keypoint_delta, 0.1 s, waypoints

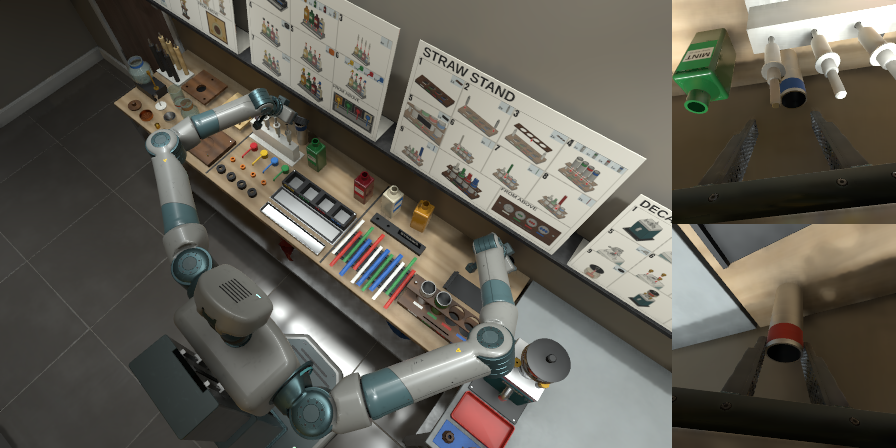R 556 1364 556, 53 83 18, -33 0 95, 47. L -169 1297 1130, 38 81 45, -77 0 64, 74. Base. Camera 1488, -1 89 46, 100 2 0

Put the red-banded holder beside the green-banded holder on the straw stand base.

R403427438487497455537497442 L499500500 B500500500
